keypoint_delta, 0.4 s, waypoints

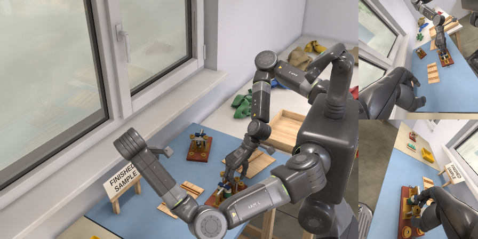R 194 1070 1200, 0 100 1, -89 1 -45, 29, tips 15 24 124, 24 70 126, 6 66 123, -10 40 66, -21 39 59. L -115 823 954, 0 100 1, -25 1 -97, 17, tips 15 -24 124, 15 -69 126, 7 -43 74, -10 -40 66, -21 -40 59. Base. Camera 1167, -2 54 84, 100 4 0

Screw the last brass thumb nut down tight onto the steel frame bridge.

R502502500476500524524500468t501500500i499500499m501504503r500501500l499500499 L500500500498499495501499504t500500500i500500500m500500499r500500500l500500500 B500500500
